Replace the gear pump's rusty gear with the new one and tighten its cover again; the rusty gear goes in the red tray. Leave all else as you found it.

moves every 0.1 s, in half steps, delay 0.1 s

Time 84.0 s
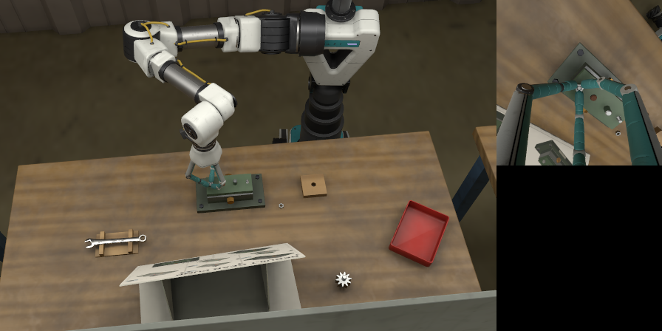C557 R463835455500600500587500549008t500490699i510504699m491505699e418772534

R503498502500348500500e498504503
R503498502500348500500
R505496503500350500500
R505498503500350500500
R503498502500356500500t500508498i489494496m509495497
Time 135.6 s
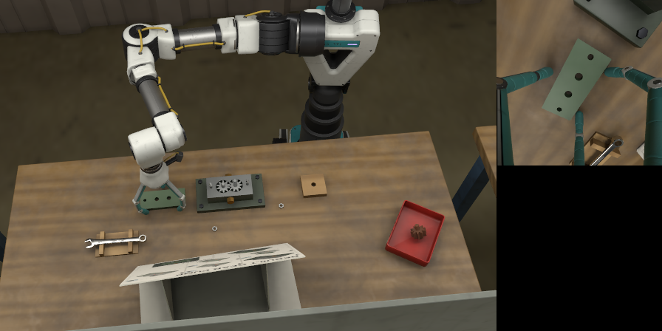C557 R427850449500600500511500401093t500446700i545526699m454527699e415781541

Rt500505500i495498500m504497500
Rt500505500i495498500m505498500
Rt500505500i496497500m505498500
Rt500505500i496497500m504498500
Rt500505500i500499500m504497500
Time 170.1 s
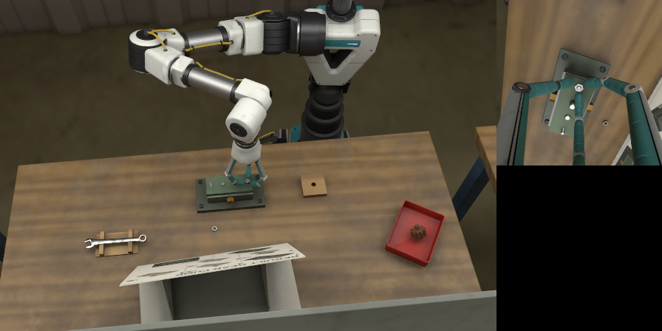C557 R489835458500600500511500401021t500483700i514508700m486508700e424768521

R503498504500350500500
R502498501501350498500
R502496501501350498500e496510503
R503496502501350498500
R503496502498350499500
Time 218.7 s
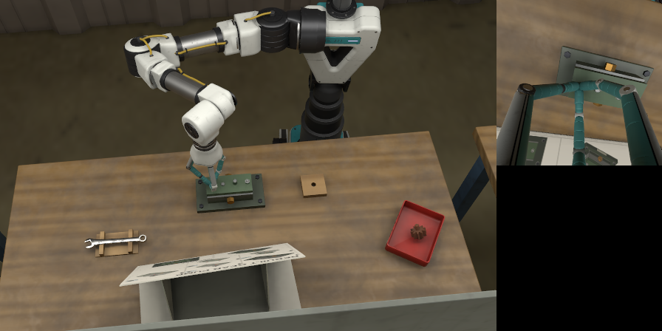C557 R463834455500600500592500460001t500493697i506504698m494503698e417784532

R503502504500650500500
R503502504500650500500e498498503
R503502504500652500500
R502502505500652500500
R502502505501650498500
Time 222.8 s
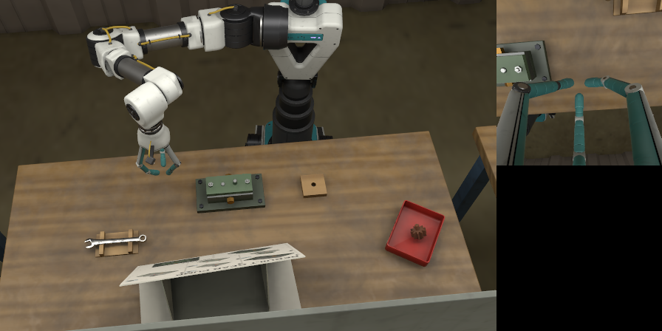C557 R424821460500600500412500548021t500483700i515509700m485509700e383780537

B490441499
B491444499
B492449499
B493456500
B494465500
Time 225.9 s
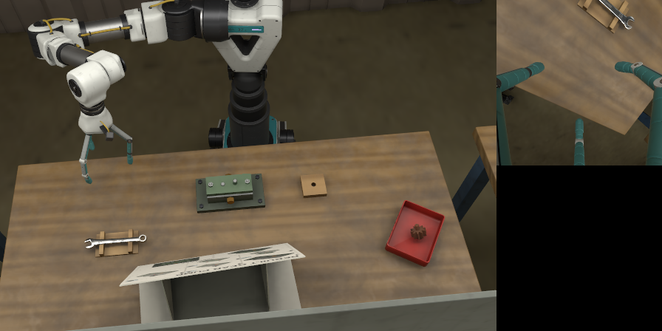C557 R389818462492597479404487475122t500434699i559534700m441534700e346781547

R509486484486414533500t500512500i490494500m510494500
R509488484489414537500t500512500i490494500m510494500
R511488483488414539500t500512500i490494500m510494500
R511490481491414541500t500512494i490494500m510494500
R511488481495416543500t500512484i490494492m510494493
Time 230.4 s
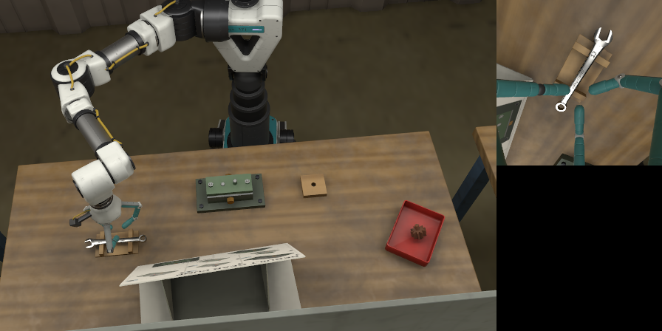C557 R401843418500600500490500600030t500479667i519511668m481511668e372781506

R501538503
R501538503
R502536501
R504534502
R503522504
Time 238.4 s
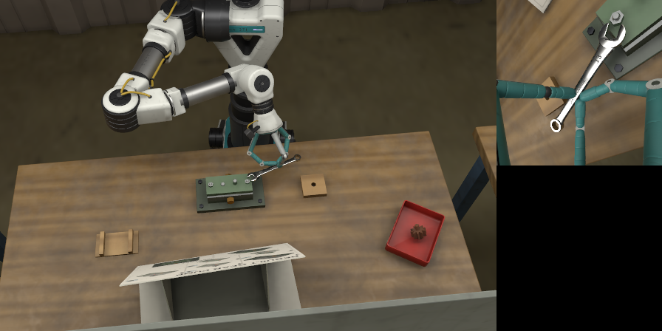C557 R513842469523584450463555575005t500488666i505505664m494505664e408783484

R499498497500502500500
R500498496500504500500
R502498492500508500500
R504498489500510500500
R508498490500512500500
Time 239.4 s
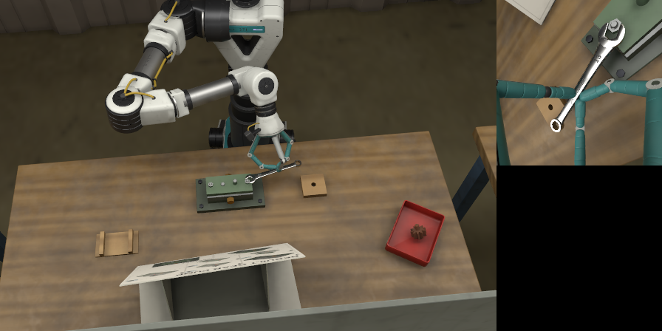C557 R512842465519584448471555578005t500488667i506505664m494505664e410783483

R493500496
R495498497
R496498498
R498498499
hold
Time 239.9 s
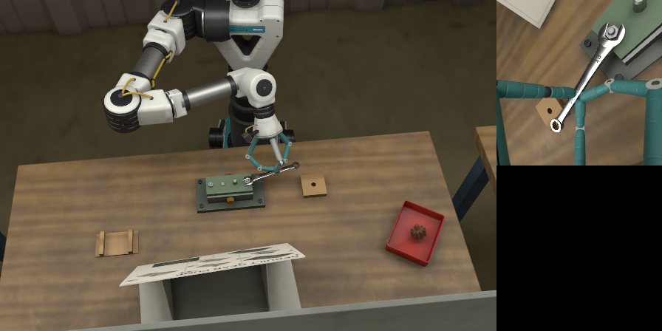C557 R511843464518584448472555579005t500488667i505505664m494505664e408783483

hold
R503498490500516500500t500516490i487491492m513491492
R508498482500530500500i486491491m513491491
R511498472500540500500
R510498469500544500500t500516490
R507498467498544499500
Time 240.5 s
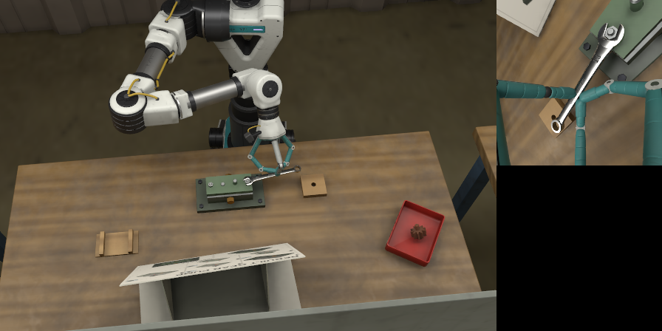C557 R512843461510584446484555582004t500488666i504505664m495505663e416783481

R504498468498544499500
R502498467500544500500e550478493
R500498466500546500500e550458496
R498498467500546500500e548444499
R496498466500546500500e545444502
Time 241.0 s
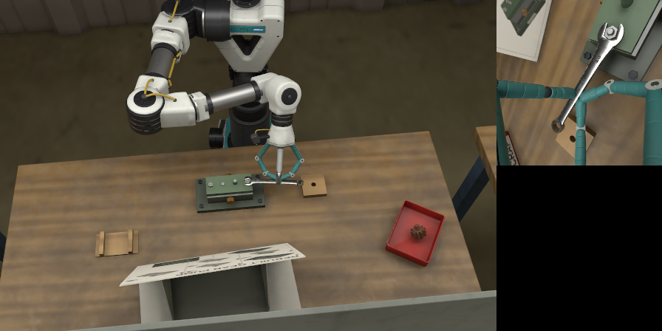C557 R511843454492583445511555583004t500488666i504505664m496506663e427777480

R493498467500544500500e543442505
R492498466500544500500e542446507
R489498466498546499500e540458506
R486498467498546499500e540466506
R483498468501546498500e535466508
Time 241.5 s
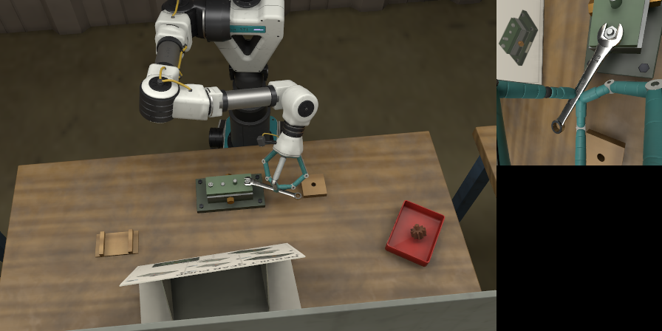C557 R509843448475583450536556575004t500489666i504505664m496506663e437767481

R481498469501546498500e531476506
R478498470501546498500e530474507
R477500471500544500500e532474508
R473498469500544500500e530478507
R473498474498546499500e525490505
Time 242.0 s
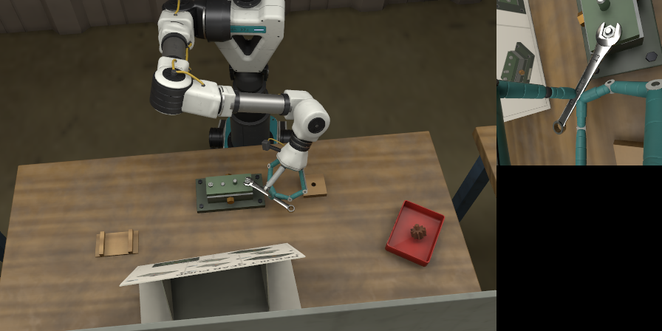C557 R505843442461583460557556560005t500489666i505506664m496506663e445761483

R469500474498546499500e528492504
R468500475500546500500e526486507
R465498476500546500500e524488506
R461498479501546498500
R461500481499546497500
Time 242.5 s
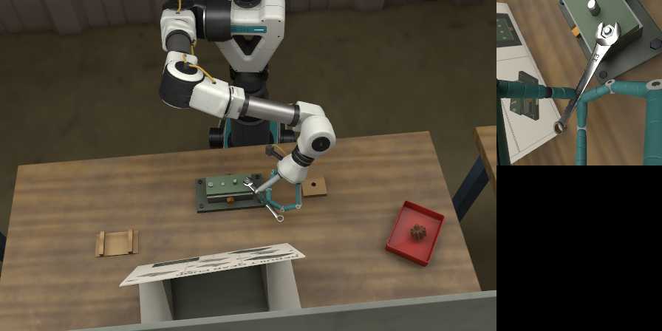C557 R500842438450583474573556539005t500489666i505506663m496507663e451759484

R457498483499546497500e512502500
R456498485498546499500e513490505
R454498488500546500500e511494504
R453500490500546500500e504504500
R450498491501546498500
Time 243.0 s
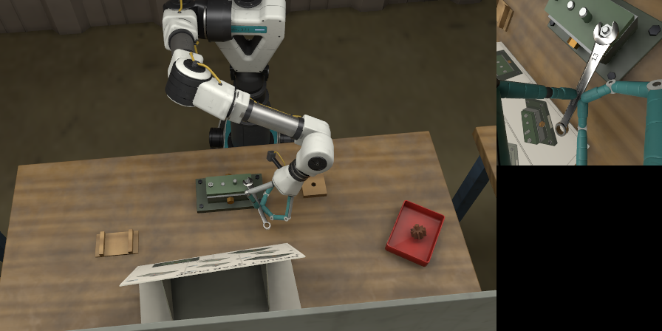C557 R494842436445583488581556516006t500490666i505507663m496508663e453758485

R450498495499546497500
R448498499499546497500
R449498502498546499500
R447500505500548500500
R448500508500548500500e489504499
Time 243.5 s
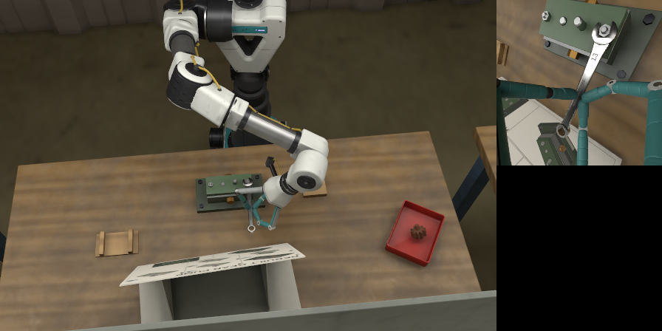C557 R487842436445583507582556487006t500491666i505508663m497509663e452761484

R448500512501546498500e492490502
R452498512499540497500e487488502
R456498514499534497500e483498498
R463500514498526499500e484504496
R464500515500520500500e484506496
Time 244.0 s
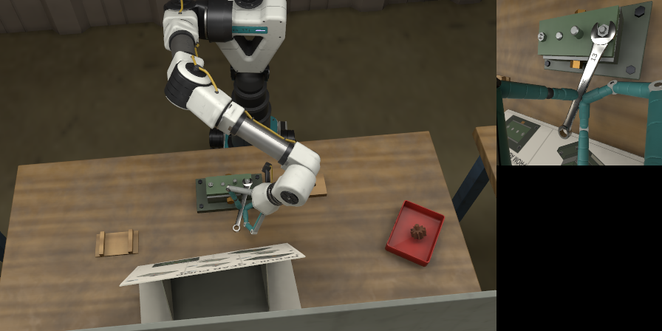C557 R482842438449583523575555465008t500492665i506510662m497512662e452759484

R465500513500514500500
hold
R468500512
hold
hold
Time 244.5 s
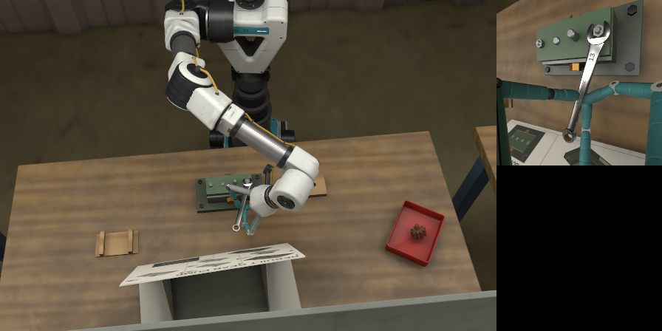C557 R481842438450583526572556460009t500494664i506511662m498514661e452760484

R475500509499494497500
R480500507499486497500
R485500506499480497500
R491500504499476497500
R496500503499476497500
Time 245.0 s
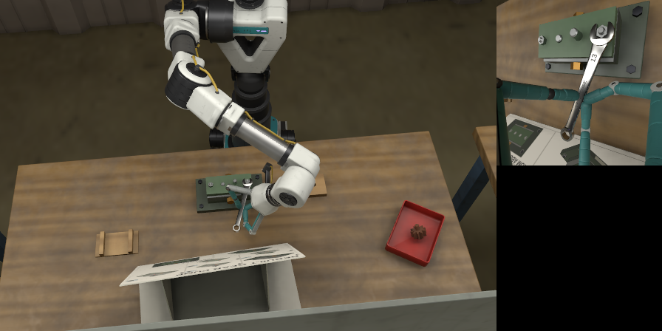C557 R482842438448583522575556466009t500493664i505511662m497513661e452759484

R499500502501474498500
R504500500501474498500
R507500499501474498500e510496503
R509500500499478497500
R509500500499480497500
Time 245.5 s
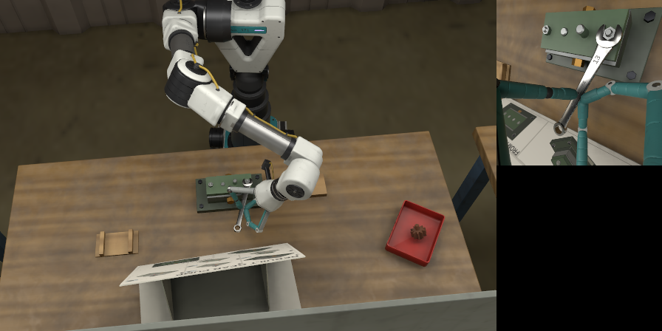C557 R483842437445583512581556481006t500490666i504507663m495508663e453758485

R509500500499484497500
R509500500501488498500
hold
hold
hold
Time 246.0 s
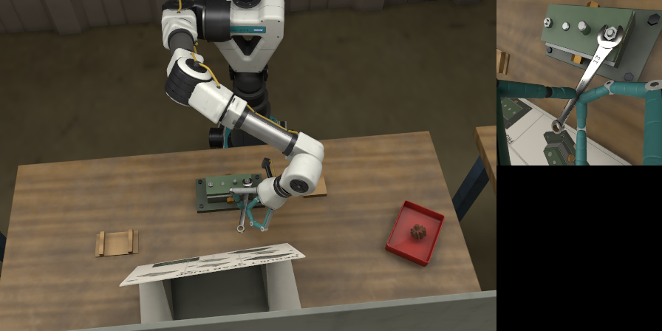C557 R485843436445583508582556488005t500489667i503506663m495507663e454758485

hold
R501498503500500504500i489490493m512489493
R500498504500502512500
R499498502501504514500t500514491i490491494m511490494
R501498498500504512500
R501498494
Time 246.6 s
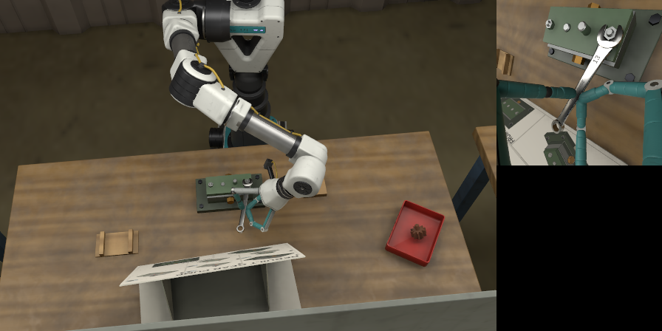C557 R484843436440580510578561487005t500489667i503505663m495507663e458760485

R501496489
R501498489
R502498488
R503498490
R503498490
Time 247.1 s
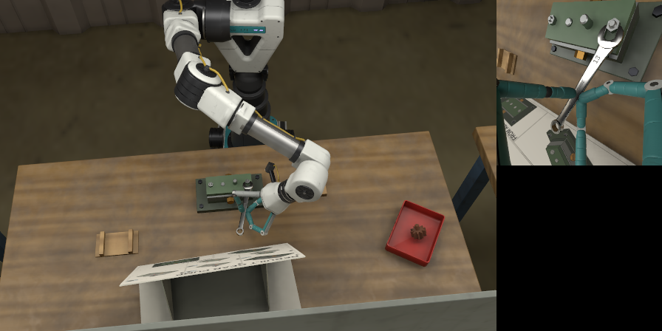C557 R484842434439579510578561486004t500489667i503505664m495507663e460762485

R502498492
hold
hold
R502496501
hold
hold
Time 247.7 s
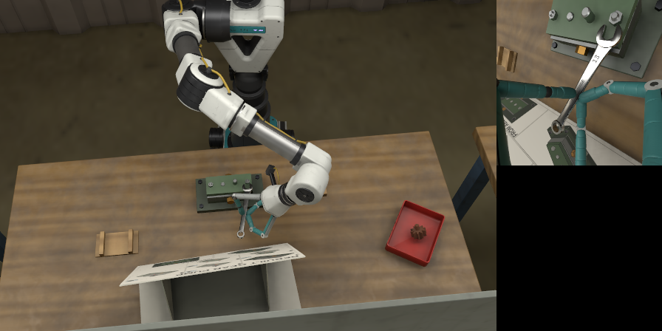C557 R484842432439579510578561486004t500488667i503505664m495506663e461763485

hold
R501474503
R496452503502500501500
R470440501502506501500e486474504
R436448499504514502500e463474500
R405464498503522504500e442480493
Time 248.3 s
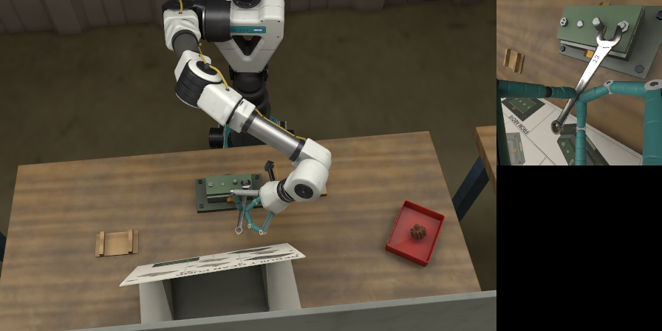C557 R480835432439579512577562485004t500488667i503505664m495506663e458758486

R390480497503524504500e432490490
R386494496502526505500e432498490
R388504496502526505500e434508491
R406518496502522505500e450518491
R430532498502516505500
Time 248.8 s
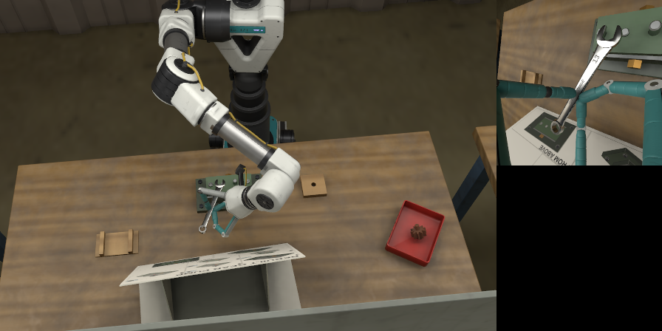C557 R458834431440577524571564472004t500488667i503505664m495506663e444757484

R459540500
R483544502
R496530503
R501516503
R501502503498500499500
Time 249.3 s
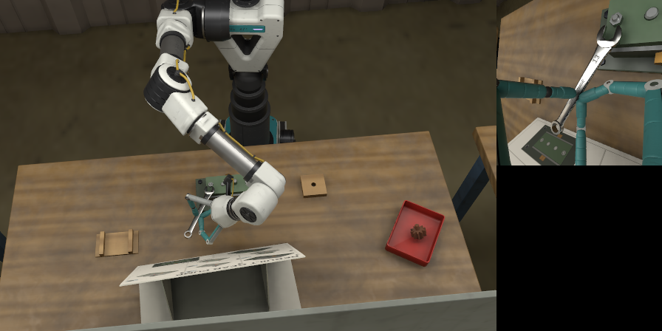C557 R452841431440575526569566470004t500488667i503505664m495506663e441761483

hold
hold
hold
R505498503
R506502506502498501500
R508504507504498502500
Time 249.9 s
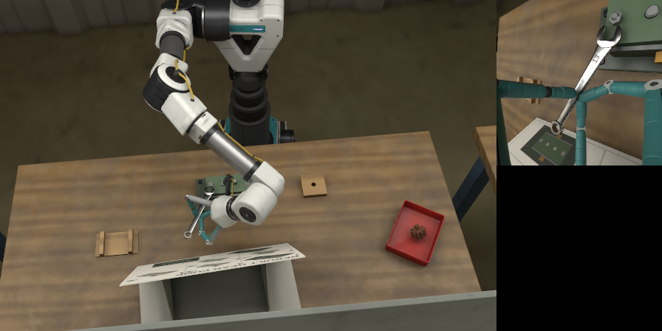C557 R452842431440576526570565470004t500488667i503505664m495506663e441761483

R507502508
R504498509
R504498509
R501496510500502500500
R498498508500504500500
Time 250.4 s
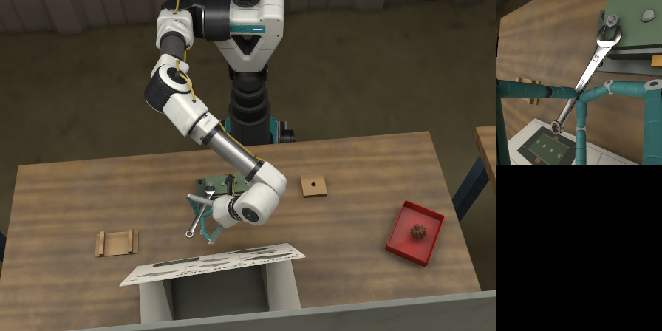C557 R453842432439575526569566471004t500488667i503505664m495506663e441762483

R493498508500506500500
R491496509500510500500
R490496510500512500500
R492496510500512500500
R494498511500510500500
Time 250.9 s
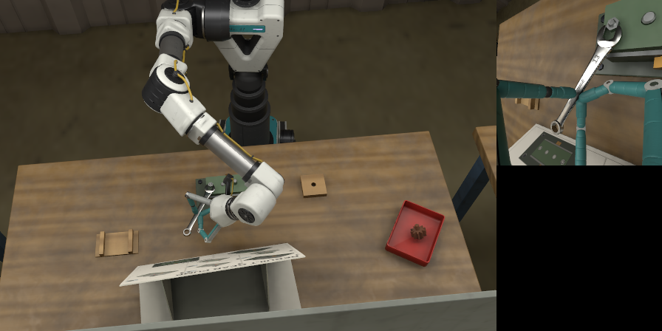C557 R451842434441575530567566467004t500488667i503505663m495506663e439762483

R499498511500508500500e500502500
R502498513e502498501
R504498514
R504498514
R504498514
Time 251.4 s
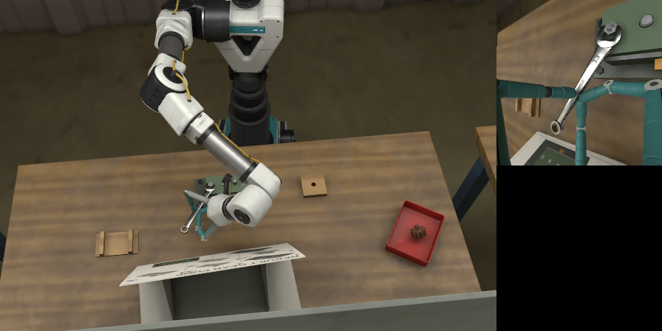C557 R451842436442575533566566464004t500488667i503505663m495506663e438760483

hold
R503498506
hold
hold
R493498508497514496500t500515490i490491493m511490493
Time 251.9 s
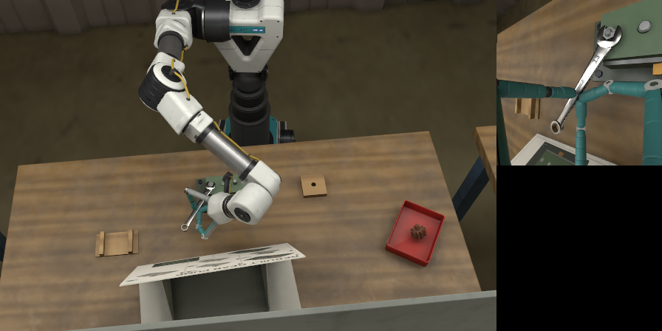C557 R451842437443575533566566464004t500488667i503505663m495506663e438760483

R483496514495530493500t500516489i489491492m512490492
R476496519494540490500
R474496522494544490500
R476496523493544492500e453494506
R477496526494544494500e452494508
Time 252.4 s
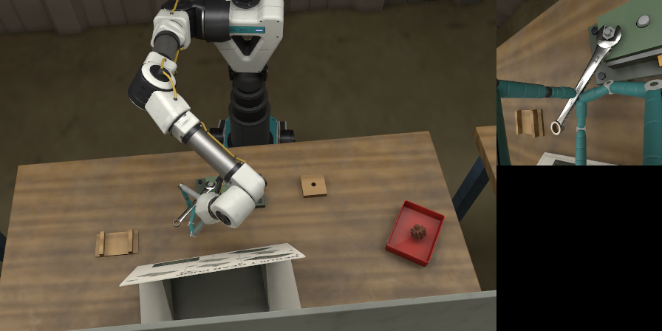C557 R447843440457579543559561446004t500489667i503505664m495507663e429759484

R478496527496544495500e454494509
R479498530496546498500e457496508
R481498531498546499500
R483498532500546500500
R483496534500544500500
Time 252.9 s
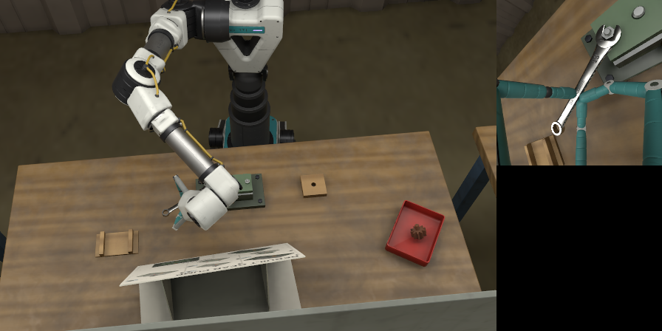C557 R444843445472581552542559431005t500489667i504505664m495507663e422758485

R487496536500544500500
R489496537500544500500
R490498538500546500500
R492498539499546502500
R494498540499546502500e434502525
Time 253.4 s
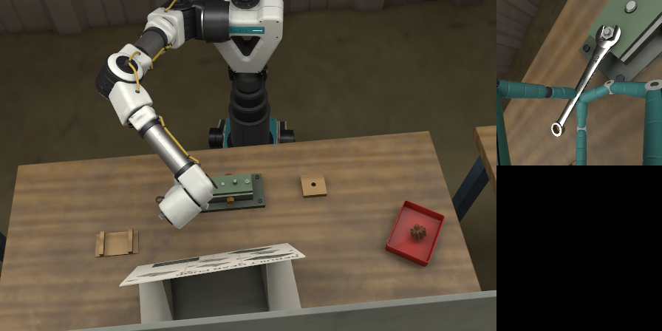C557 R441843452492581558515559421005t500489667i504506663m495507663e409756489

R497498542500544500500e431506526
R500498541500544500500e427512528
R502498542500544500500e423516533
R505498541500546500500
R508496543500546500500e425512541
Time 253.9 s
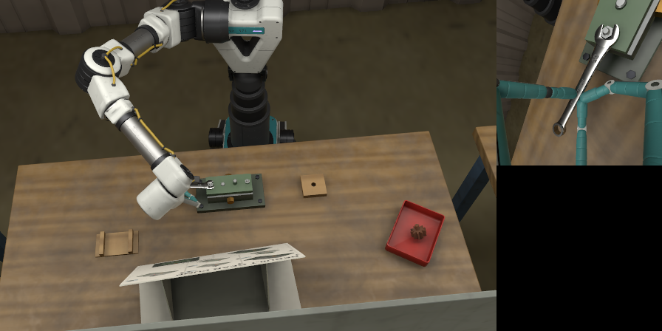C557 R441843458508581559492559420005t500489666i504506663m496507663e397756494

R510498544500546500500e424518543
R513498543500544500500e428516543
R515496543499544502500e429518546
R519496545499544502500e429522550
R520498543499544502500e434516553
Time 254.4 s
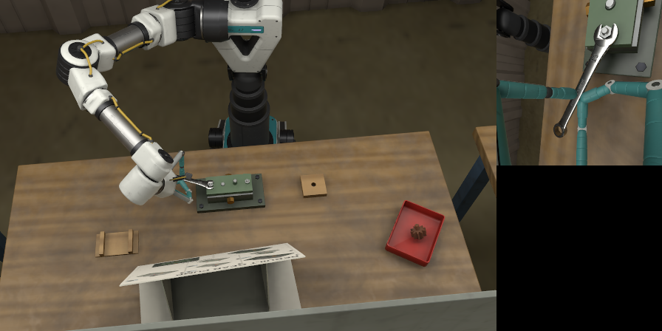C557 R444843465528581552465559428005t500490666i504506663m496508663e379759505

R523498540500544500500
R525496541500544500500
R530496541500546500500
R532498541499546502500e448508558
R534498537499544502500e449518556
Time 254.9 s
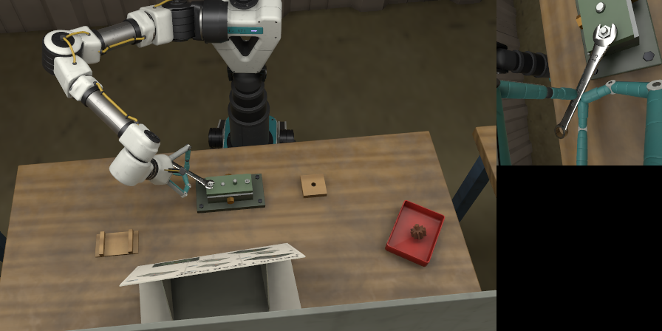C557 R447843470543580541443559443006t500491666i505507663m496509662e368760516

R539498537499544502500e451520555
R540498536500544500500e457516554
R542498532500544500500
R544498531499546502500
R545498527499544502500
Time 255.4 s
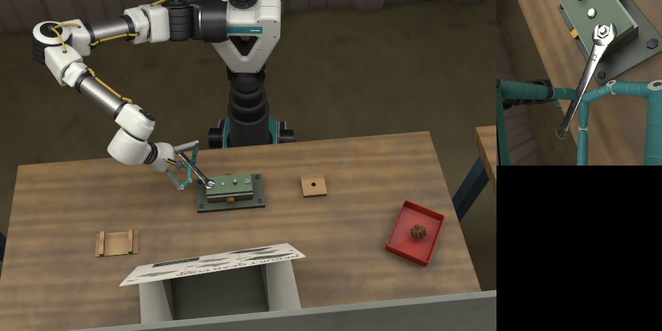C557 R453843474554580526429560463006t500491666i505508662m496509662e360762526

R544496524499540502500
R540498519499532502500
R537498516499526502500
R533498514499518502500
R528498511499512502500
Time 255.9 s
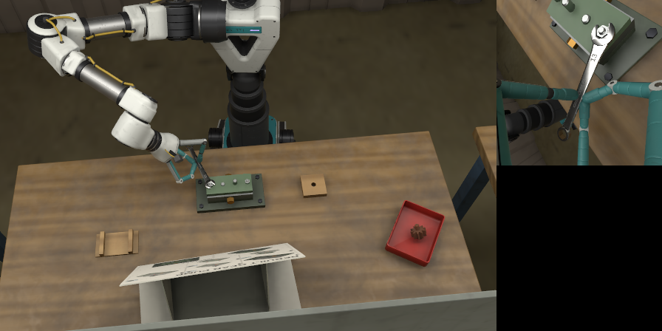C557 R457843476559580512422560480007t500492665i506509662m497511661e356762533

hold
R523498508
hold
hold
R527498508501510503500e499492506
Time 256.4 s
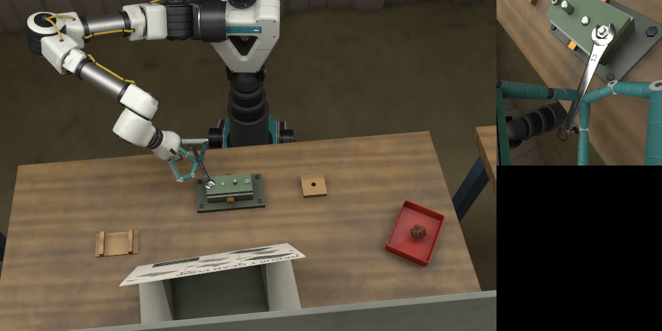C557 R458842476559580511422560483007t500492665i505509662m497511661e356762533

R533498511501518503500
R533498511498518504500
R529498509
hold
hold
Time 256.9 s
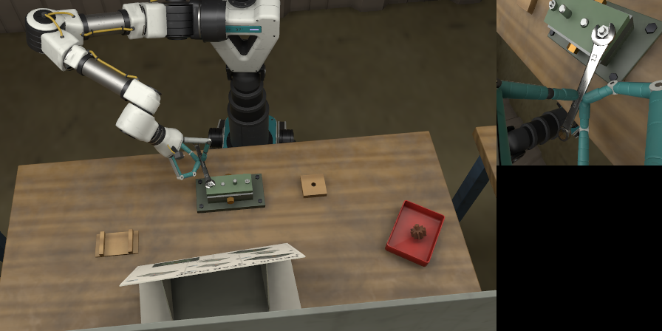C557 R460843477560580506421560490007t500492665i505509662m497511661e355761535

hold
R527498506501510503500
R532498508501518503500
R532498508
R528498507499510502500
hold
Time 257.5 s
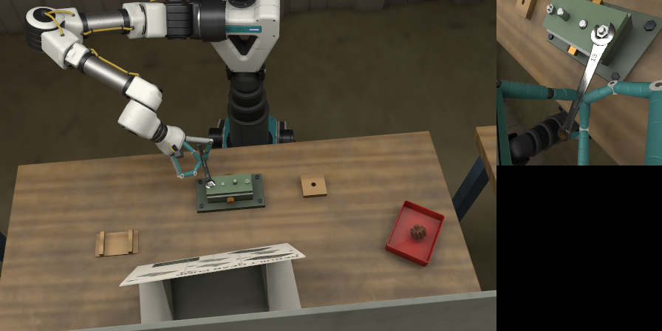C557 R461842477560580502420560496007t500492665i506509662m497511661e355760536

hold
hold
R528498504498508504500
R533498507498516504500
R533498507498516504500
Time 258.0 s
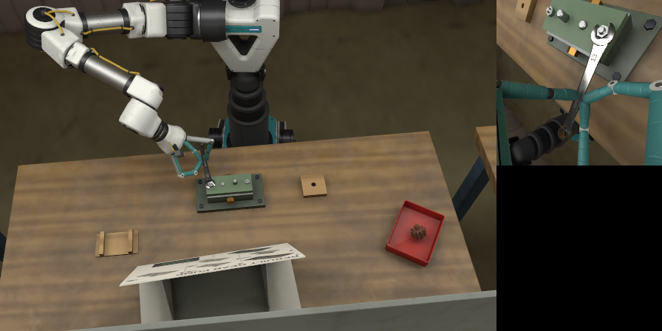C557 R462843477560580500420560499007t500492665i506509662m497511661e355760537

R529498505
hold
hold
hold
R526498503498508504500
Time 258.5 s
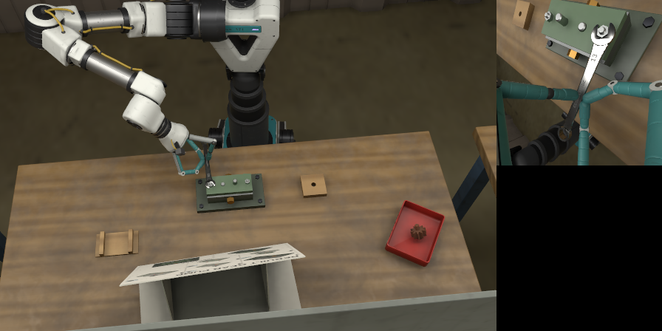C557 R463843477560580496420560503007t500492665i506509662m497511661e355759537

R532498504500516504500
R532496504
hold
R524498502499504502500
R524498502
